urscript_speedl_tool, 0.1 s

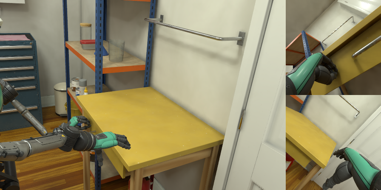R -71 575 801, 32 91 27, 71 -42 57, 96, tips 15 -10 124, 21 104 125, 4 105 126, -13 105 122, -27 100 105. L -261 752 1310, 83 30 46, -26 95 -15, 0, tips 13 -38 123, 22 -47 123, 4 -48 124, -13 -51 121, -28 -53 109. Base. Camera 1515, 3 38 92, 100 -7 0

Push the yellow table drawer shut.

speedl(in_tool([0.000, 0.000, 0.000, 0.00, 0.00, 0.00]), a=5) # right
rq_move(0) # right
set_thumb([0.000, 0.000, 0.000]) # right
set_index([0.000, 0.000, 0.000]) # right
set_middle([0.000, 0.000, 0.000]) # right
set_ring([0.000, 0.000, 0.000]) # right
set_little([0.000, 0.000, 0.000]) # right
speedl(in_tool([0.000, 0.000, 0.000, 0.00, 0.00, 0.00]), a=5) # left
rq_move(255) # left
set_thumb([0.000, 0.000, 0.000]) # left
set_index([0.000, 0.000, 0.000]) # left
set_middle([0.000, 0.000, 0.000]) # left
set_ring([0.000, 0.000, 0.000]) # left
set_little([0.000, 0.000, 0.000]) # left
set_base([0.000, 0.000, 0.00])
